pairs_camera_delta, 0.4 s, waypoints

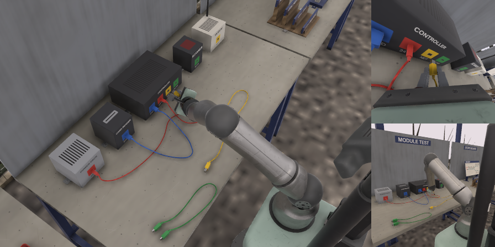R -32 -128 1563, -32 -37 87, 40 -89 -23, 20. Camera 1217, 1 -61 -79

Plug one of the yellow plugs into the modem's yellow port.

position x=+99 y=-65 z=+18 rotation rx=-0.1 ry=+0.0 rz=+0.1 grip=-20
